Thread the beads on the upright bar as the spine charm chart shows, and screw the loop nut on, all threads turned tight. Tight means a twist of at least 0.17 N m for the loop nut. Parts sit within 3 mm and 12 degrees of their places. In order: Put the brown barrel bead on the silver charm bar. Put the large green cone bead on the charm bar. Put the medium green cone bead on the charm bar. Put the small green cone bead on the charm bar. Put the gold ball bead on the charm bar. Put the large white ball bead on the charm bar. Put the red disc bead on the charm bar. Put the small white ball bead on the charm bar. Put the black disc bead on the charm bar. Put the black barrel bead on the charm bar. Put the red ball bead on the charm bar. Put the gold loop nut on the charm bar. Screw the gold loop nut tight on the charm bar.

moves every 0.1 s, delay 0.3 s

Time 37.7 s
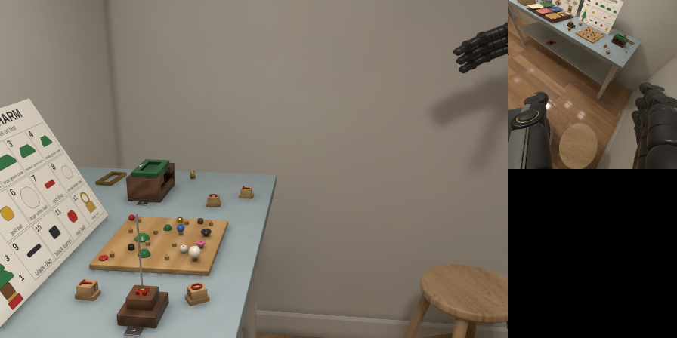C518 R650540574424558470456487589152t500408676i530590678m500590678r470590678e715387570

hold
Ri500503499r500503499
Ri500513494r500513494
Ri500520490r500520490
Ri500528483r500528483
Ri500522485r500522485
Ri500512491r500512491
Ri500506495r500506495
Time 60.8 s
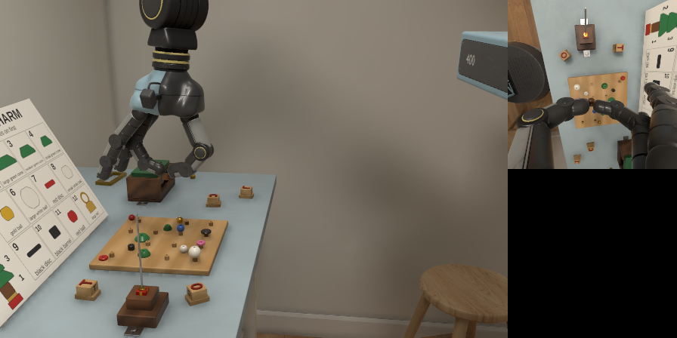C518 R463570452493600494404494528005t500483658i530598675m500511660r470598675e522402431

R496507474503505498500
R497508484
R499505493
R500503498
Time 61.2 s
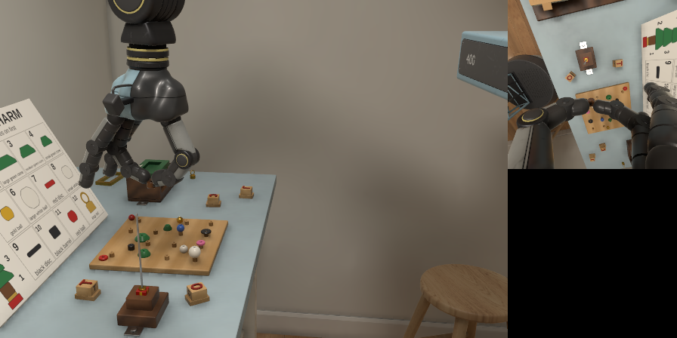C518 R460569436497600501408496539005t500483658i530598675m500511660r470598675e524404415

hold
hold
hold
R500499501500501500500t500504498r500499500
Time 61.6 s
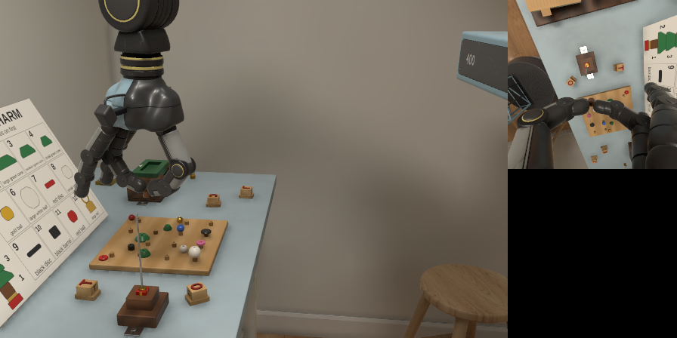C518 R460571434497600502408496539005t500483658i530598675m500511660r470598675e523405413

hold
R500500501
hold
hold
hold
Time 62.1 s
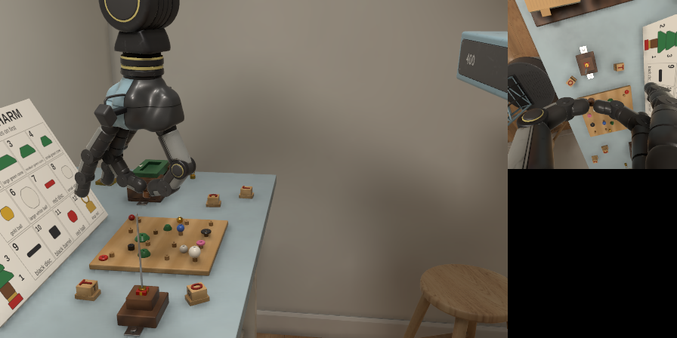C518 R460571434497600502408496540005t500483658i530598675m500512660r470597675e523405413

R499498492
R498497484
R497496476
R496496474
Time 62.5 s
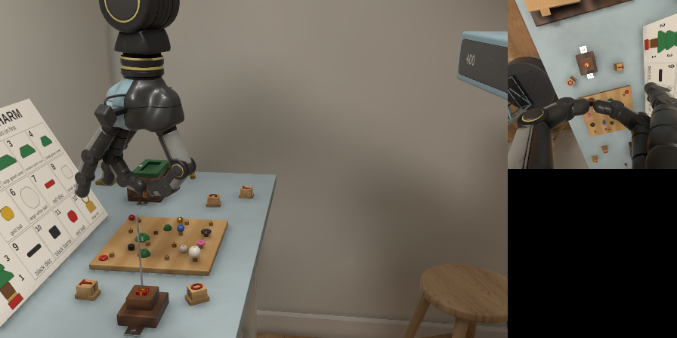C518 R460571434497600502408496540005t500483658i530598675m500512660r470597675e523405413

R496500480
R498504487
R499505495
R500502498
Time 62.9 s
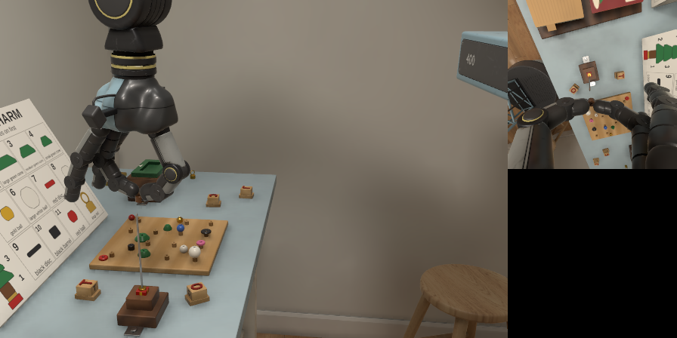C518 R458569424497600502408496540005t500483658i530598675m500512660r470597675e525405407

hold
hold
R500500500
R500502500m500496499
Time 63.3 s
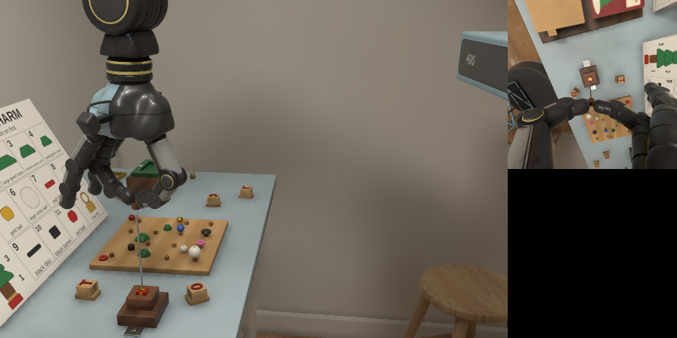C518 R458571422497600502408496540005t500483658i530598675m500512660r470597675e525406406

R500503500
R500505501
R499505501t500504498m500495498
R500505501
R500505500
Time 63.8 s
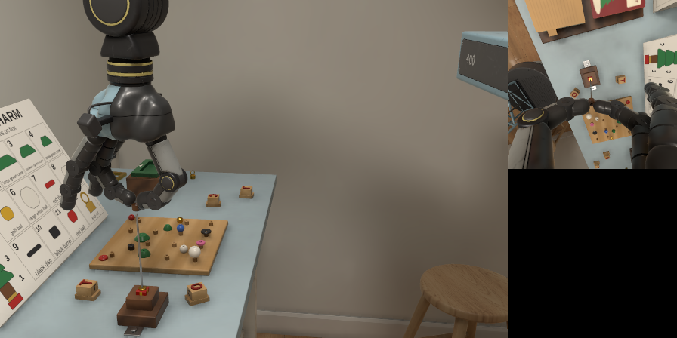C518 R458571422497600502408496540005t500484658i530598675m500512661r470597675e524407406

R500505500
R500505500
hold
hold
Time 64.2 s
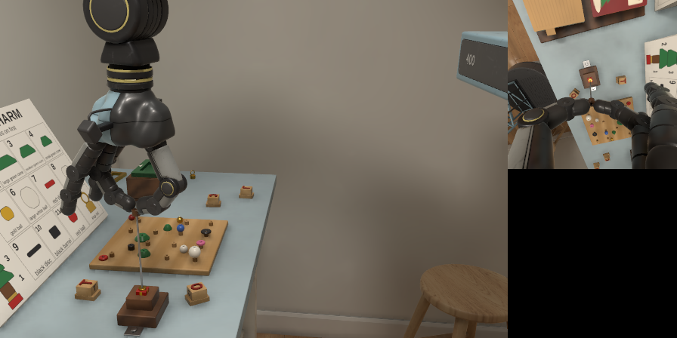C518 R458574422497600502408496540005t500484658i530598675m500512661r470597675e523408406

hold
R500509501
R500520501
R500531500
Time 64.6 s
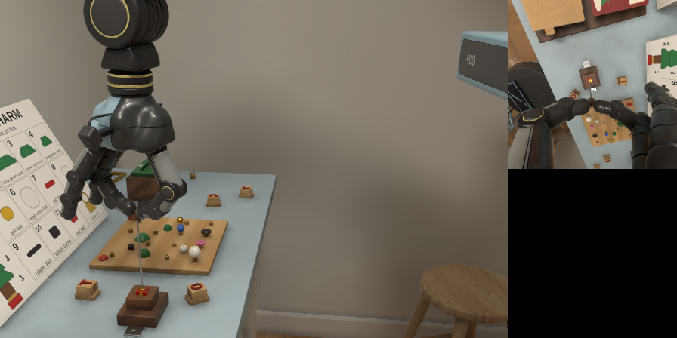C518 R458575422497600502408496540005t500484658i530598675m500512661r470597675e522409406

R500536499m500494497
R501537500
R501534501
R500527500
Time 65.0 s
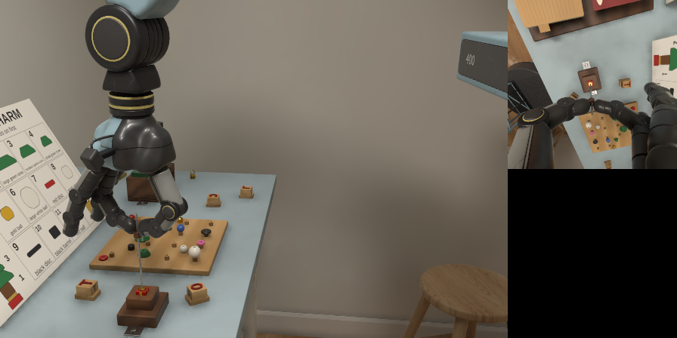C518 R458586422497600502408497540005t500484658i530598675m500512661r470597675e516416407

R500519500t500503499m500495498
R500510500t500501499m500498499
Rt500499500m500501500
hold
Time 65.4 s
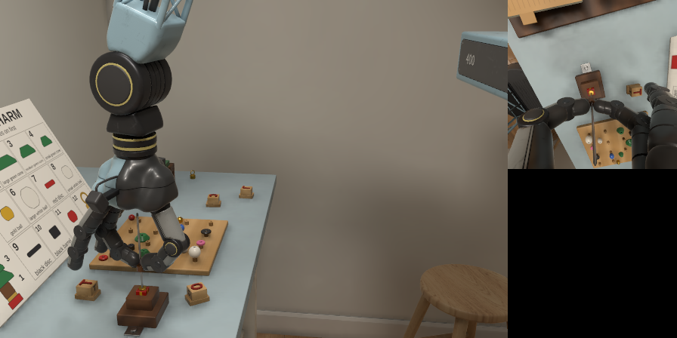C518 R458597422497600502408497540005t500484658i530598675m500512661r470597675e511423408

Rt500499500m500502500
Rt500496500i500511494m500505500r500511494
Rt500493500i500517490m500507499r500516491
Rt500495500i500516490r500516490
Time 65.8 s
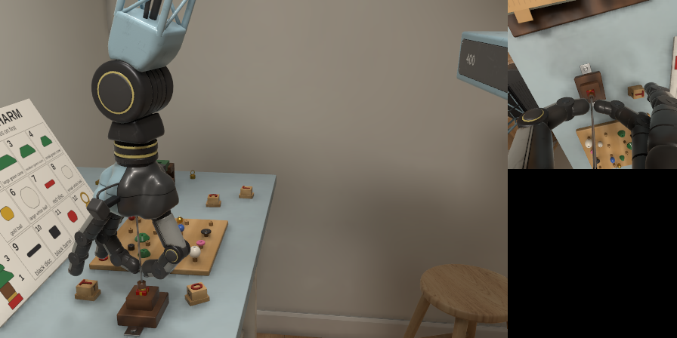C518 R458598422497600502408496540007t500483658i530598675m500513661r470597675e510425409

Ri500516489r500514490
Ri500512491r500512491
Ri500508493
Ri500503497r500506496
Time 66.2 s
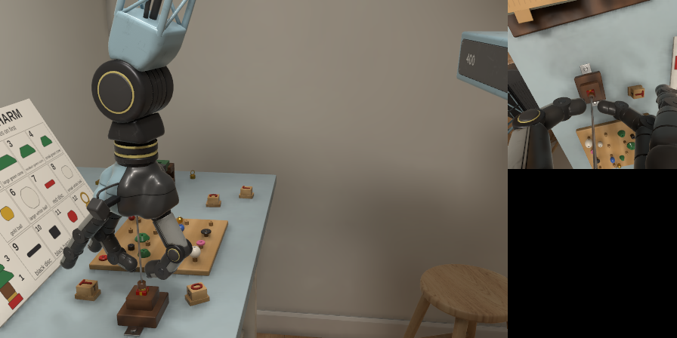C518 R458598422497600502408496540018t500478658i530613666m500519660r470613666e510425409

Ri500502498
Rt500501500i500503497
hold
R500499501i500505496
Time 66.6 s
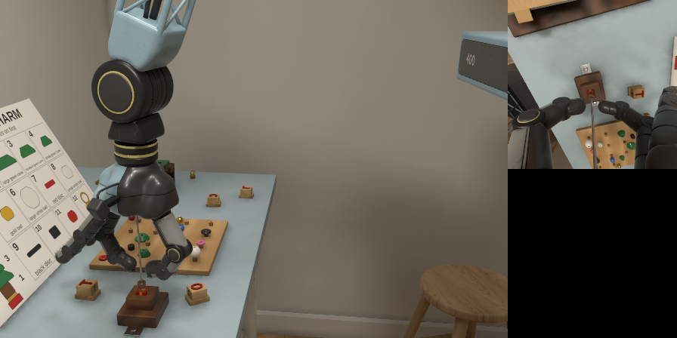C518 R458598422497600502408496540019t500478658i530621661m500520660r470624657e510425409

R502493505i500503497
R504485509i500504496
R507476515
R508471520500499500500t500498500m500502500
R508468526500496500500t500495500m500505500
R507469529500492500500t500491500m500509500
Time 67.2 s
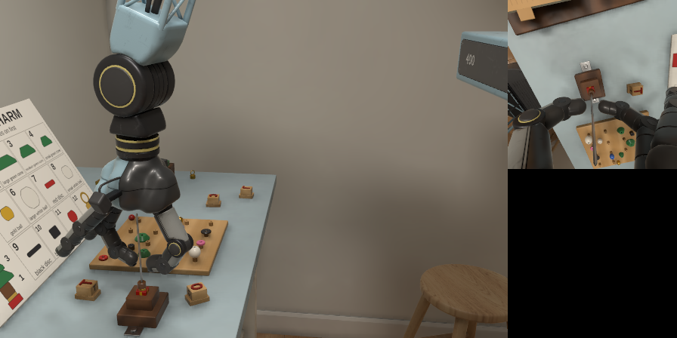C518 R459594425497600502408496540018t500478658i530624658m500520660r470624657e512420411

R503479527500487500500t500492500m500508500e508483524
R499492524500482499500e500493525
R496501520500480499500e495501526
R494503519499480500500e494502527
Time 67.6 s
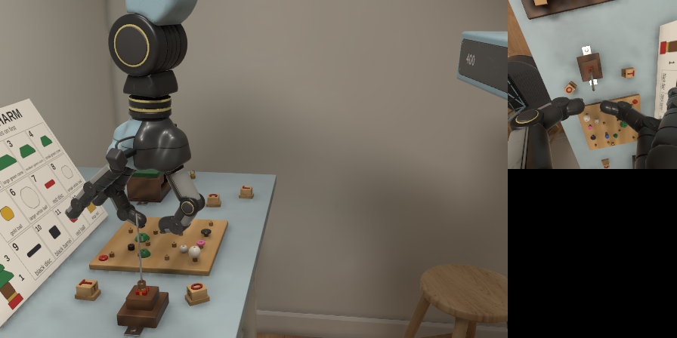C518 R462582435496600501406496532030t500473658i530625657m500526660r470624657e517410421

R495503519499480500500e494503527
R495504519500480500500e494504527
R494506518500481500500
R494506517500481500500
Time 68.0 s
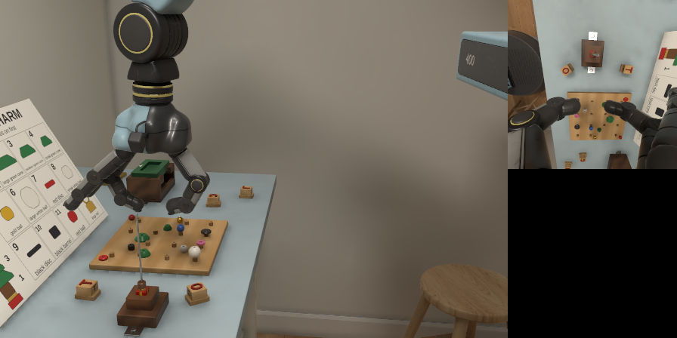C518 R461582443496600499400496505037t500469658i530625657m500529660r470624657e515410431

R494505516500480500500
R494506516500480500500
R493507516500481500500
R494507515500481500500
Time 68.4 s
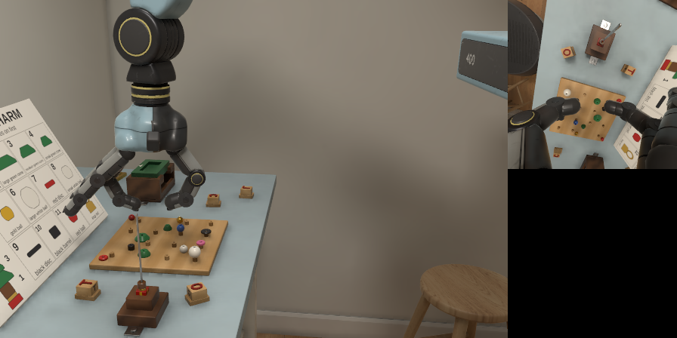C518 R458584450497600498403496476038t500469658i530625657m500529660r470624657e513412441

R494507515500480500500
R494507515499480501500
R494508516499480501500
R493509516500480500500
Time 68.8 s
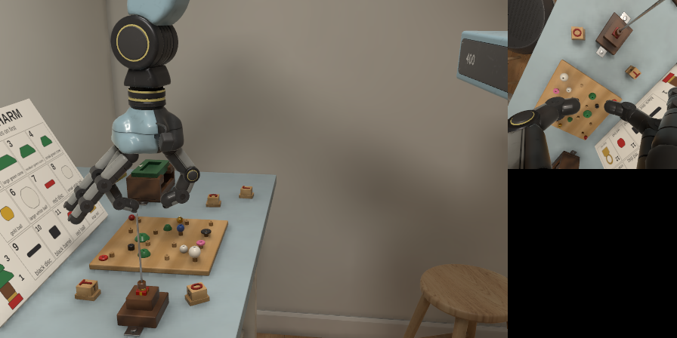C518 R456586456497600498412497453038t500469658i530625657m500529660r470624657e512415448

R493509515500480500500
R493509514500481500500
R494509515500481501500
R495510515500480501500
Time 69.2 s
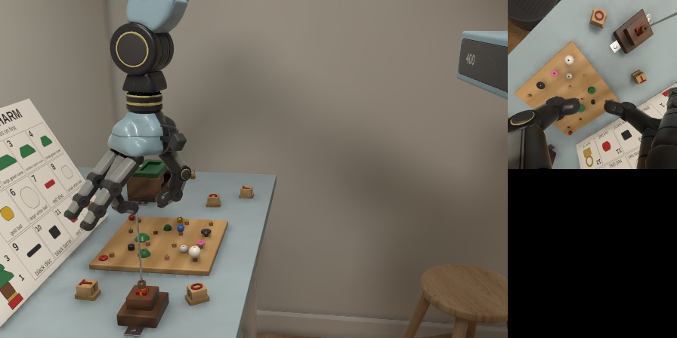C518 R453590463498600496432496427038t500469658i530625657m500529660r470624657e510420461

R494510515500480500500
R494511515500480500500
R493511515499481500500
R494512516499481500500
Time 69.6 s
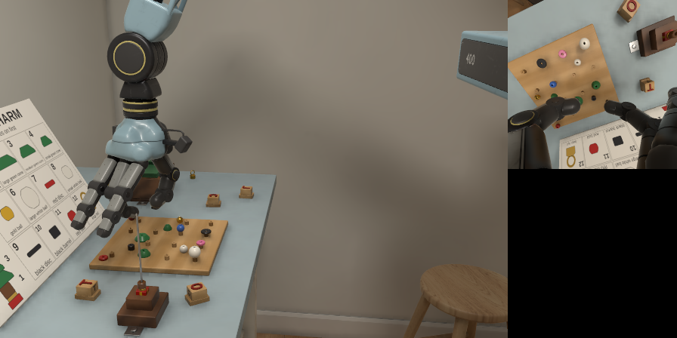C518 R450594469499600496455496411038t500469658i530625657m500529660r470624657e509425470

R494513515500481501500
R494515514500481501500
R495516512500483500500
R496517511500486500500
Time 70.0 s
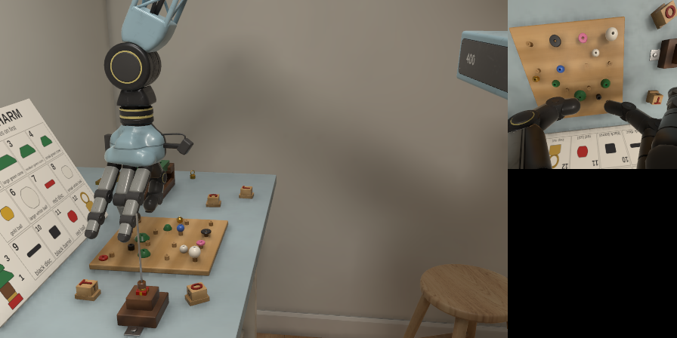C518 R448599475500600495482495402038t500469658i530625657m500529660r470624657e508432479

R497517507500491501500
R498515503500495501500
R499510501500498500500
R500505501
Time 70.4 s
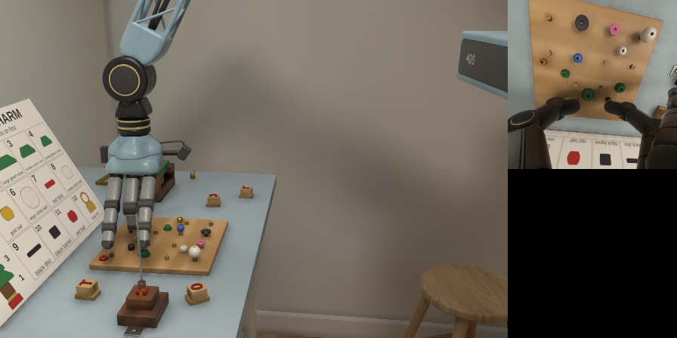C518 R446605480501600495503495400038t500469658i530625657m500529660r470624657e507438484

hold
hold
hold
hold
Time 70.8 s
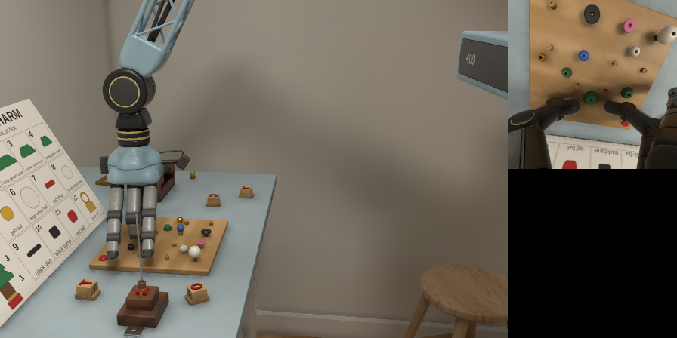C518 R445609481502600495508495400038t500469658i530625657m500529660r470624657e506442485

hold
R500501500
R500504500
R500507499500499500500
R500508499
R500507499
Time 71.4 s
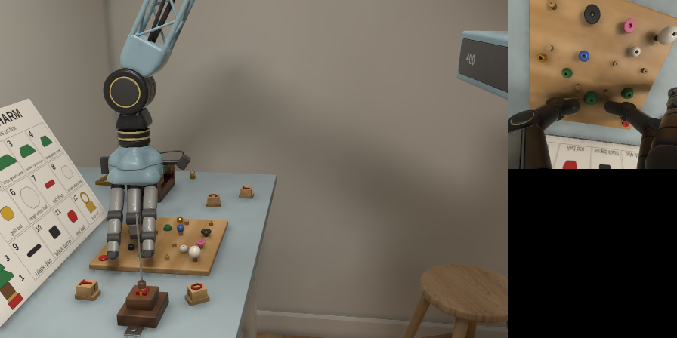C518 R445609481501600495508495400038t500469658i530625657m500529660r470624657e506442485

R500506500
R500504500
R500503500
Rt500499501
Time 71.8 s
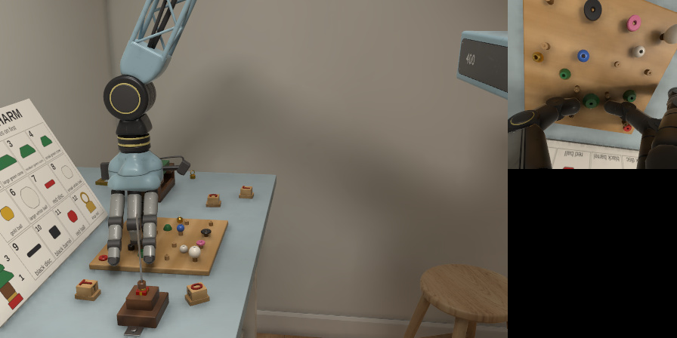C518 R445612480501600495509495401038t500469658i530625657m500529660r470624657e505444485

hold
R501502499499500500500t500504501m500496500
Rm500495500
R501501499m500495500
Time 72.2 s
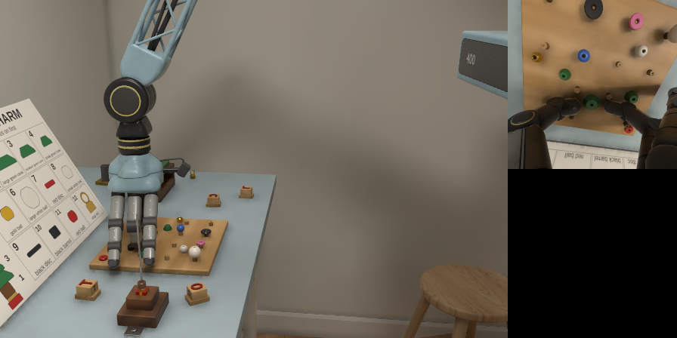C518 R445613481501600495508495400037t500469657i530625657m500529660r470624657e504445485

Rt500503501m500495500
Rm500495500
Rt500502501m500495500
Rt500503501m500495500
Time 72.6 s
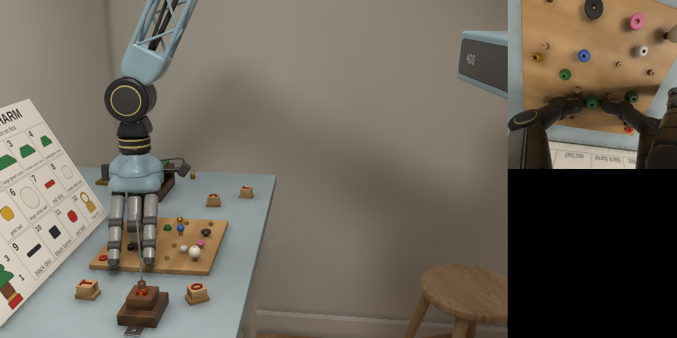C518 R445613481501600495508495400029t500473657i530625657m500525660r470624657e505445485

Rt500504500m500495500
Rt500504500m500495500
Rt500500499i500499501m500498499
R501501499i500495504m500497498r500497503
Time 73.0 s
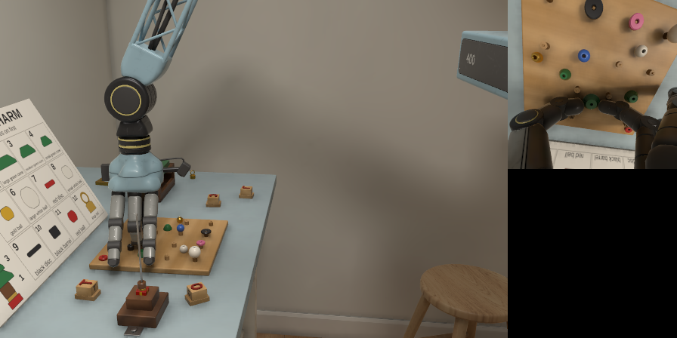C518 R445613481501600495508495400021t500475658i530625657m500519661r470624657e505445486

Ri500494505r500496504
Ri500494505r500496504
Rt500501500i500495504m500498499
hold
Ri500497503r500499500
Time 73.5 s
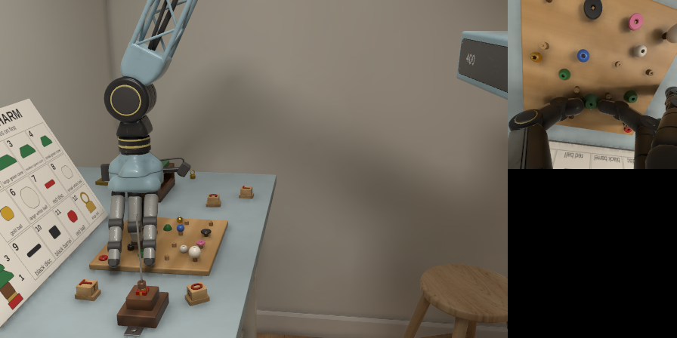C518 R445613480501600495508494401021t500474657i530620660m500518660r470622660e505445486

hold
R500500501t500503500i500496503m500496498r500496503
R500499501t500503499m500495497r500492506
R500495500t500504499i500495503m500494497
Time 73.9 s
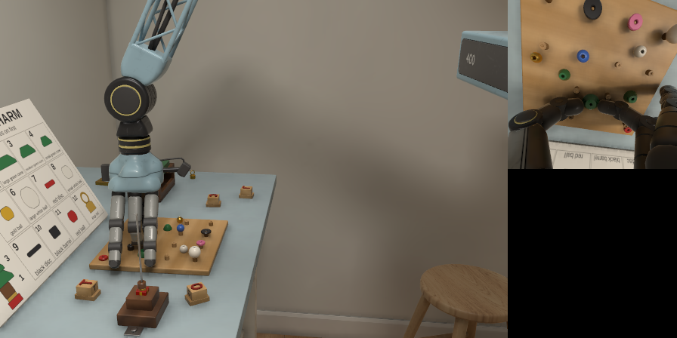C518 R445613480501600494508494401021t500474657i530616664m500518660r470618662e505445486

R500489500i500493505r500492505
R500480499500501500500i500492505r500492505
R500472498500504500500i500492505r500492505
R501469493500508500500i500496502r500492505
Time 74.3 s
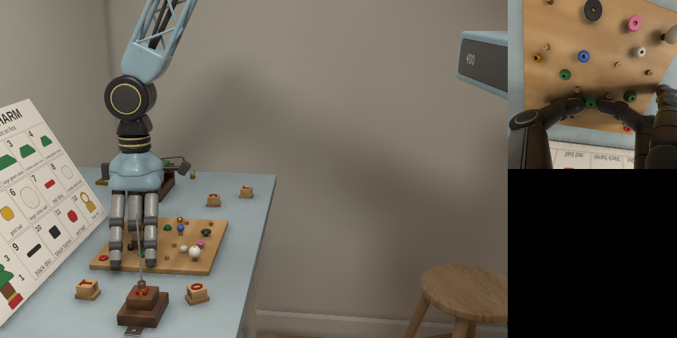C518 R445611480501600494508494401021t500474658i530610668m500518660r470610668e506443486

R503470488500513500500i500496502r500493503
R503474485500517500500
R504477484500520500500i500496502r500497501
R504480484500520499500
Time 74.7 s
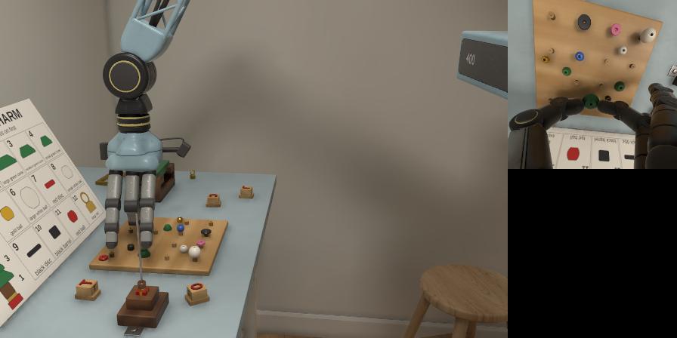C518 R446599478500600494498494400021t500474658i530603673m500518660r470601674e509433483

R504481484501520499500
R504482485501520499500i500497501r500499501
R504482484500520500500
R505483484500520499500
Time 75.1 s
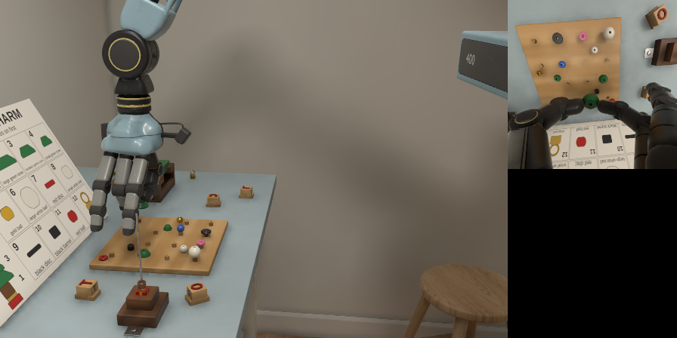C518 R448591472499600495469495405021t500474658i530599674m500518660r470598674e511424474

R504484485500520499500
R503485483500519499500
R504486484500519499500
R504486484500520500500
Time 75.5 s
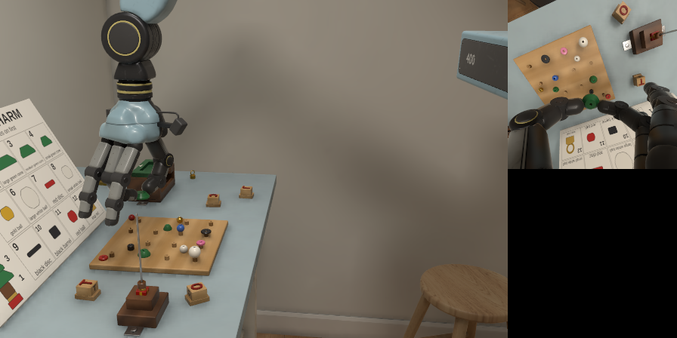C518 R449584465498600496443496418021t500474658i530597675m500518660r470597675e513417464

R504487484501520500500
R504487484501520499500
R504487484500520499500
R505488484500520499500
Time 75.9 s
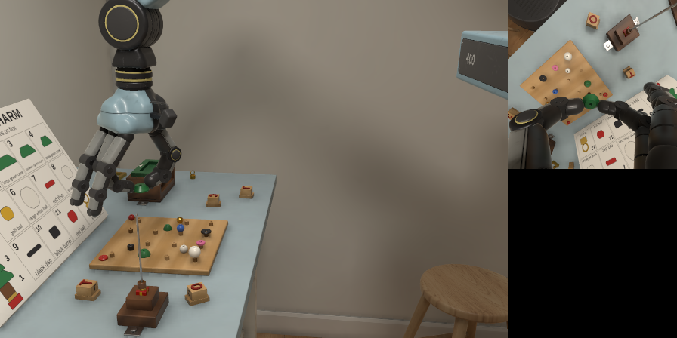C518 R451578459497600497423496437021t500474658i530597675m500518660r470597675e515411455

R505489484500520500500
R504489483500519500500
R504490482500519499500
R504490483500520499500e506494471
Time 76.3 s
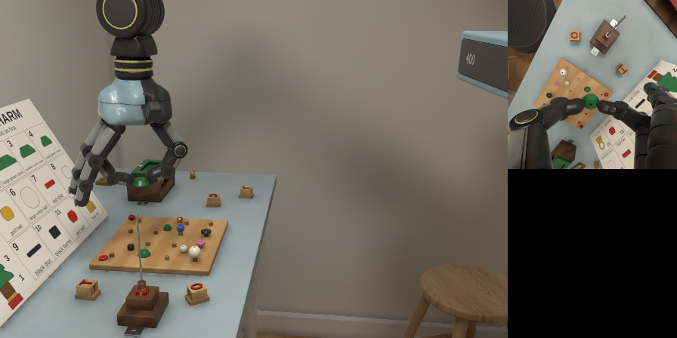C518 R453573452497600498408497462021t500474658i530597675m500518660r470597675e517407445

R504492482500520499500
R504493482501520500500
R505494482501519500500
R505496482500518500500
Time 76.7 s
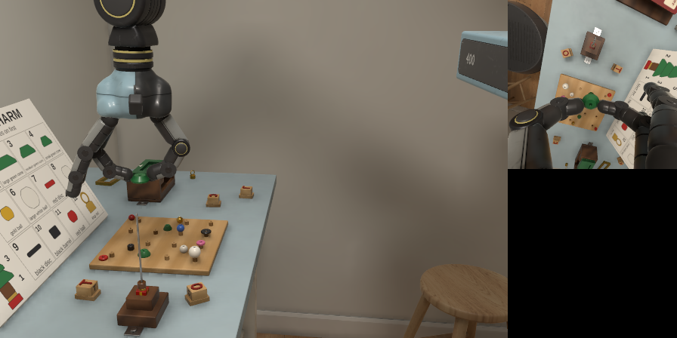C518 R454569445498600499401498489021t500474658i530597675m500518660r470597675e520404434

R504499482500515499500
R503504484500512499500
R503508487500507500500
R503509491500504500500
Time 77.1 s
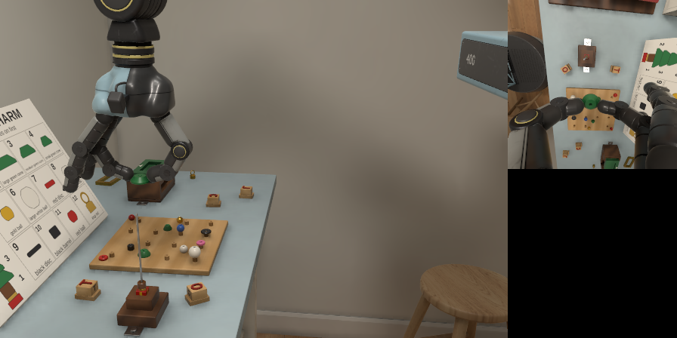C518 R456568438498600500401498515021t500474658i530597675m500518660r470597675e522403425

R502505495
R500502498
hold
hold
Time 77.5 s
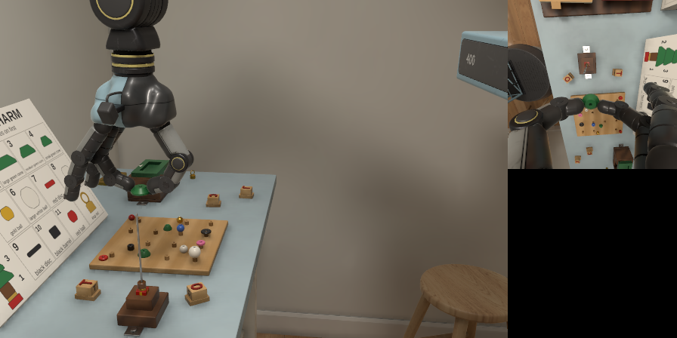C518 R457570434498600500403498523021t500474658i530597675m500518660r470597675e521405421

hold
hold
hold
hold
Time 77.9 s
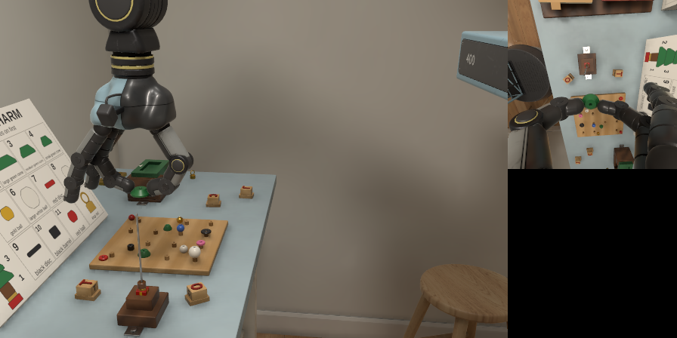C518 R457571434498600500403498522021t500474658i530597675m500518660r470597675e521405421

hold
R501500493
R501500484
R501500476
R501500475
R501503481
R501506489
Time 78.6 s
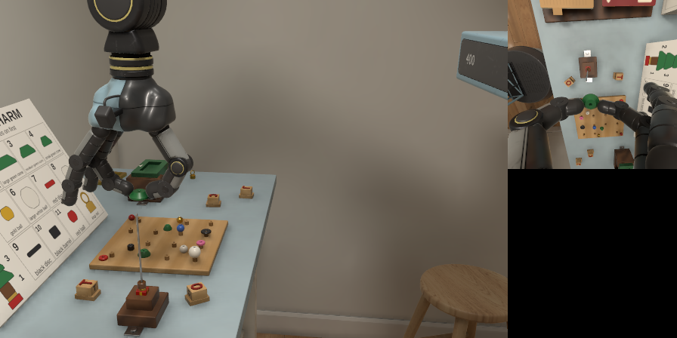C518 R458571430498600500403498522021t500474658i530597675m500518660r470597675e522405419

R500506496
R500502498
hold
hold
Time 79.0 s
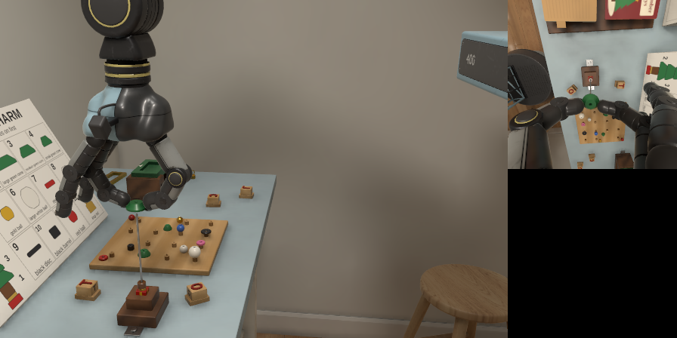C518 R458572423498600500403498522021t500474658i530597675m500518660r470597675e522406414

hold
R500502501
R500504501
R500506501
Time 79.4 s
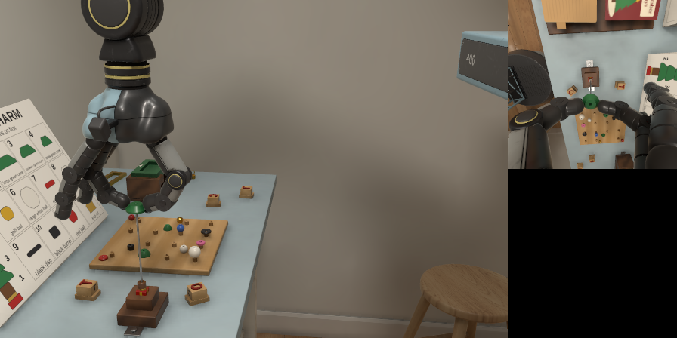C518 R458572423498600500403498522021t500474658i530597675m500518660r470597675e522406414

R500506500
R501506500
R501505500
R500504500
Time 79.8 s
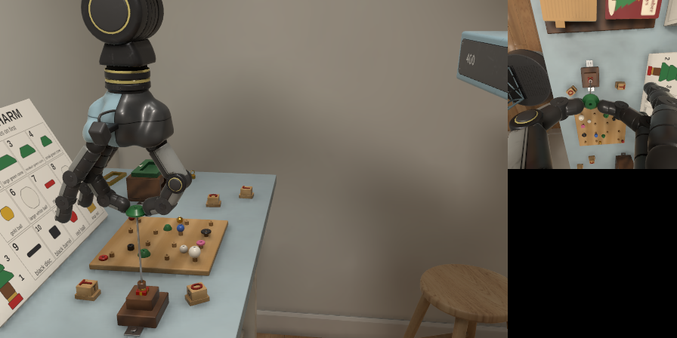C518 R458574423498600500403498522021t500474658i530597675m500518660r470597675e521408414

hold
hold
hold
R500508500
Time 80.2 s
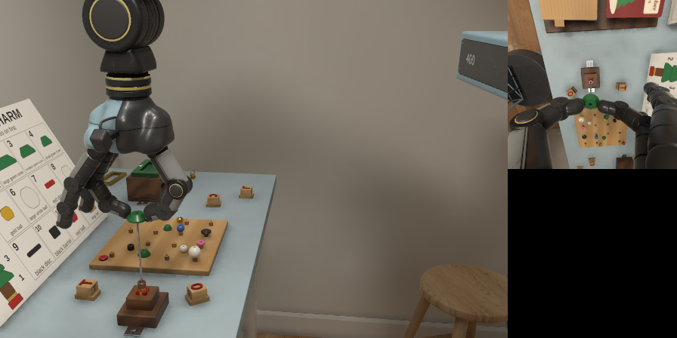C518 R458576423498600500403498522021t500474658i530597675m500518660r470597675e520409414

R500518500
R501529500
R501535501
R501536501
R500533500
